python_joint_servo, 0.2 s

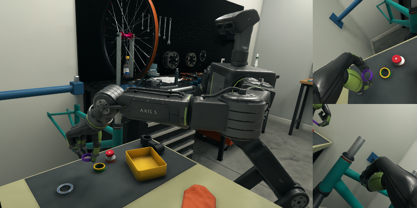R joints 13 31 -28 117 -164 29 -160, 526 -92 18, 62 36 -70, 61 33 72, 0, tips 15 42 124, 22 51 126, 4 50 125, -12 51 122, -28 53 109. L joints 98 60 -99 83 104 -52 -17, 572 322 74, 1 -1 -100, -82 57 -1, 29, tips 15 -24 125, 24 -68 126, 6 -68 125, -10 -42 56, -22 -42 51. Torso joints 350. Base. Camera 414 896 414, -6 -96 -28, -100 4 6
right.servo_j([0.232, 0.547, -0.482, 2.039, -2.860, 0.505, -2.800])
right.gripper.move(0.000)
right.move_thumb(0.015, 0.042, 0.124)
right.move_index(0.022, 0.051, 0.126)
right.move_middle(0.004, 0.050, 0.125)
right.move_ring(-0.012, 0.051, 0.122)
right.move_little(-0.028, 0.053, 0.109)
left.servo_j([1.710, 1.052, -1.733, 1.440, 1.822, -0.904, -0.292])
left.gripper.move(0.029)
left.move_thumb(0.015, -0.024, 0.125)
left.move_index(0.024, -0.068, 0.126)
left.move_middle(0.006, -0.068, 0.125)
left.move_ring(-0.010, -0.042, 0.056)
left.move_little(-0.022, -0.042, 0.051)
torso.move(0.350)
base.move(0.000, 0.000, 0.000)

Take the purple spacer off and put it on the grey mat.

right.move_thumb(0.015, 0.045, 0.123)
right.move_index(0.021, 0.048, 0.125)
right.move_middle(0.004, 0.049, 0.125)
right.move_little(-0.028, 0.054, 0.109)
left.servo_j([1.620, 1.051, -1.731, 1.420, 1.814, -0.826, -0.334])
left.gripper.move(0.014)
left.move_thumb(0.015, -0.035, 0.123)
left.move_index(0.023, -0.063, 0.125)
left.move_middle(0.006, -0.063, 0.124)
left.move_ring(-0.010, -0.042, 0.055)
left.move_little(-0.021, -0.042, 0.051)
